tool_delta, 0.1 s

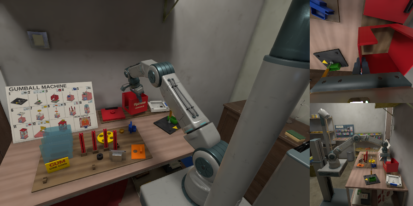R -63 476 968, 28 94 19, -61 2 79, 3. Base. Camera 615, 4 45 89, 100 -9 0

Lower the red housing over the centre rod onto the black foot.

R477500436498500501497 B500500500
